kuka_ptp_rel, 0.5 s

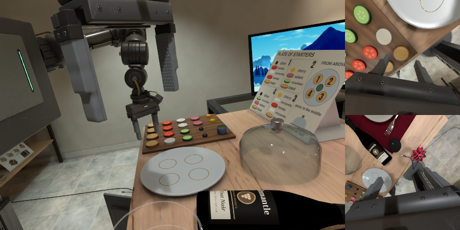R joints 137 30 -114 122 -69 35 -141, 430 -209 306, -1 0 -100, -63 -77 0, 110. L joints 105 42 -122 138 -67 -9 127, 364 281 66, 0 0 -100, -81 -58 0, 66. Torso joints 802. Base. Camera 464 -450 349, 0 95 -30, 99 -5 -15

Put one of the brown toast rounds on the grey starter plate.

R: PTP_REL {A1 0.11, A2 0.65, A3 -0.29, A4 0.14, A5 0.08, A6 -0.24, A7 -0.03}
L: PTP_REL {A1 -0.45, A2 -0.24, A3 -0.07, A4 -0.19, A5 0.10, A6 -0.42, A7 0.03}
